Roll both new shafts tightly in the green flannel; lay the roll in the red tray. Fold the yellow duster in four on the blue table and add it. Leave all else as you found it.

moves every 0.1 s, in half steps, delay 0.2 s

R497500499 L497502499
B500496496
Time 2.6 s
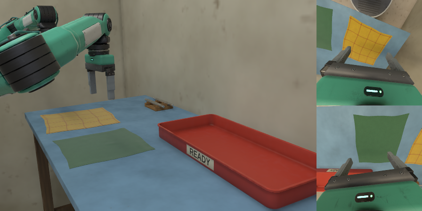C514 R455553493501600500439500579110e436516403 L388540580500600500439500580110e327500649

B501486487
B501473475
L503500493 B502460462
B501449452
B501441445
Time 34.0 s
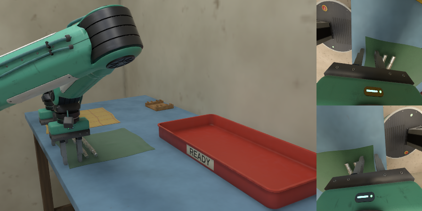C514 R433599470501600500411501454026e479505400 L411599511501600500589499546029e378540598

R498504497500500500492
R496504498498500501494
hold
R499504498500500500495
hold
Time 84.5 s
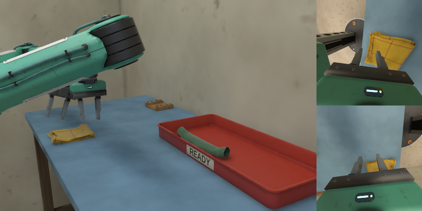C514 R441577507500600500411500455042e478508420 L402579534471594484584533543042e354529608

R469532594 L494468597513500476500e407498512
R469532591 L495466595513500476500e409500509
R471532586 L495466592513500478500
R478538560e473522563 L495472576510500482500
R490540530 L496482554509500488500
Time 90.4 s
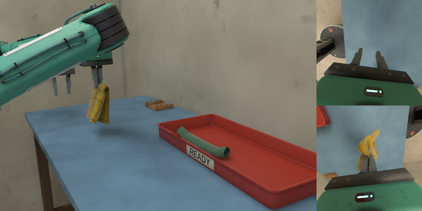C514 R447553530501600500411501455003e469501442 L400567570500600500589500546042e319528612

R566502405501500497500e527508399
R566500405e521510400
R566500405501500497500e517514401
R566500405e511514402
R566500405e505514405
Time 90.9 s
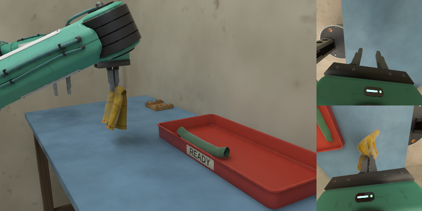C514 R465552506503600502411503454003e477502416 L401567570500600500589500546042e318528612

R566500405501500497500
R566500405
R565500404501500497500
R566500405e488518416
R566500408501502497500e484516421
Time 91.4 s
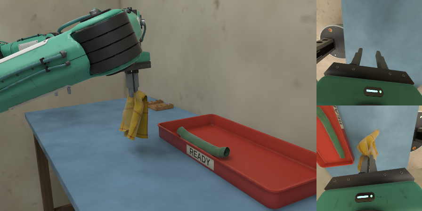C514 R483552481504600503411505454003e478507390 L401567570500600500589500546042e318528612

R566498408500502496500e482518424
R566500405e481520430
R566500405501500497500
R565500407
R565500407501500497500
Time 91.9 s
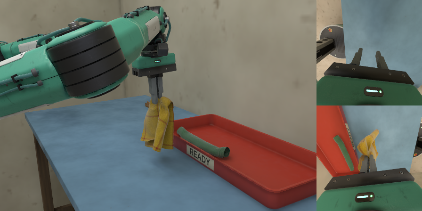C514 R501551457506600503411507455003e474513368 L401567570500600500589500546042e319528612

R566500408e479520450
R565500407501500497500e477512455
R569502409
R573506413501502495500
R582516438502502492500
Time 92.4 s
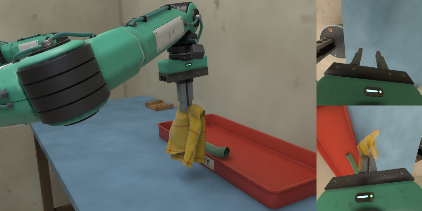C514 R519551432508600505411509455003e468518353 L401567570500600500589500546042e319528612

R593532476504500488500
R596544512504500488500e526506538
R593552533506500487500e529504548
R584556542505500485500e531512551
R575558543506500487500e527516549
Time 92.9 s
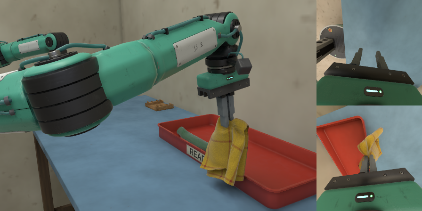C514 R543558424514599508412516456003e469522353 L401566570500600500589500546042e319528612

R569560540505500490500
R567560537505500490500
R565562538504500488500
R563562539505500490500
R562560537505500490500
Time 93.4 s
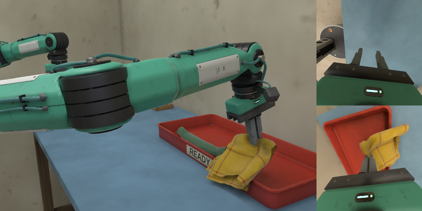C514 R562574433523597512414526456003e477526367 L401567570500600500589500546042e319528612

R562560537505502490500e525526567
R556556534504500491500
R547548530
R538542524
R532536522
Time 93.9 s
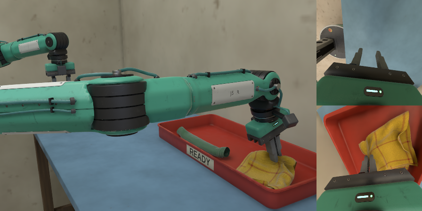C514 R578589441530594515416533457003e483534382 L401567570500600500589500546042e318527612

R523526514
R510512508
hold
hold
hold
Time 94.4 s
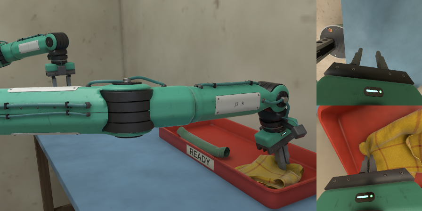C514 R585596445530594515416534457003e485539395 L401567570500600500589500546042e318527612

hold
hold
R497500502
hold
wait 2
R499494498500502500537
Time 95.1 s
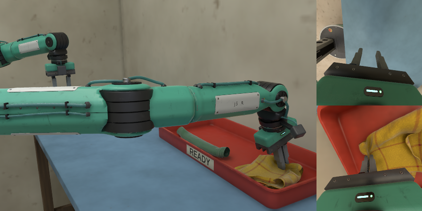C514 R585596446530594515416534457003e485539395 L401567570500600500589500546042e318527612

R497484499
R492464498502500499500
R483446492
R474428485498500501500
R465418481498500504500e493452465
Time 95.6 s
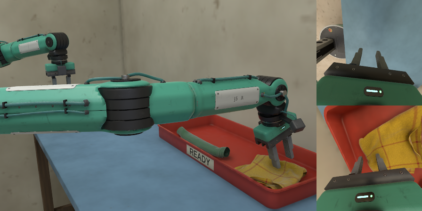C514 R584590445531594516416535458040e485537394 L401567570500600500589500546042e318527612

R447422474496500509500
R426430463492500517500
R412440455490500522500
R406444454490500525500e480466449
R403446452488500526500e481468453
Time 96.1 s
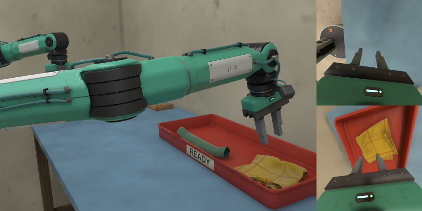C514 R570571438523597511414526457040e482527381 L401566570500600500589500546042e318528612

R404446453488500526500e482472459
R420456462490500522500e486484469
R440468471492500517500e490488480
R467484485e495492491
R487496494
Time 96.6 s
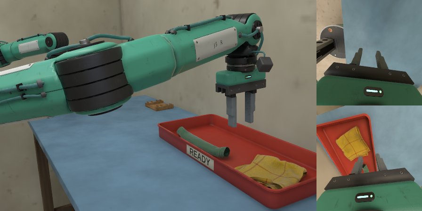C514 R548557427503600502411504455040e476519368 L401567570500600500589500546042e319528612

hold
R499500498501500502500
hold
hold
R498502501
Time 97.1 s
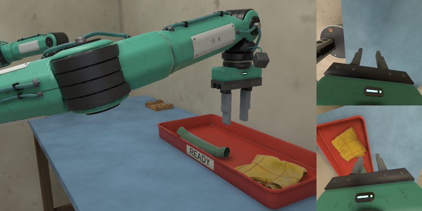C514 R545556426500600500410500455040e475518366 L401566570500600500589500546042e319528612

hold
hold
hold
hold
hold
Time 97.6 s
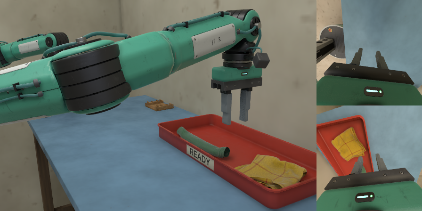C514 R545556426500600500410500455040e475519367 L401567570500600500589500546042e319528612

hold
hold
hold
hold
hold
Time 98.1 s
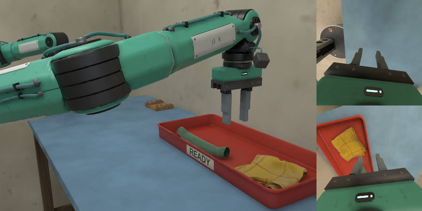C514 R545556426500600500410500455040e475519367 L401567570500600500589500546042e319528612

done
